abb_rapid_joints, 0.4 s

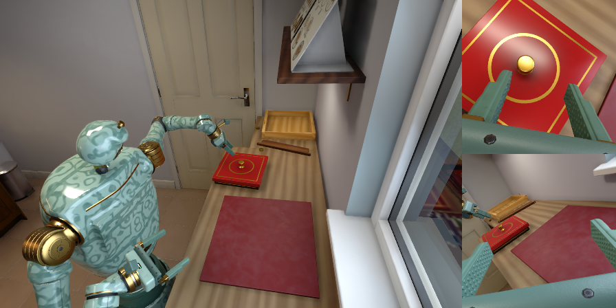R joints 22 31 0 144 -116 71 -23, 398 -102 258, 40 91 -7, 89 -41 -20, 110. L joints 107 123 -84 133 -133 88 15, 322 556 176, 50 28 -82, 49 -87 1, 60. Torso joints 286. Base. Camera 778 -472 903, -34 76 -56, 93 36 -7
T_ROB_R: MoveAbsJ [22.2,31.1,0.3,143.8,-116.2,71.2,-22.9], vmax, fine, tool0;
T_ROB_R: g_MoveTo 110.0;
T_ROB_L: MoveAbsJ [106.5,123.0,-84.4,132.8,-132.6,87.6,15.3], vmax, fine, tool0;
T_ROB_L: g_MoveTo 60.1;
Set_torso [286.1];
Set_base [0.0,0.0,0.0];

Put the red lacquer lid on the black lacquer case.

Stop;
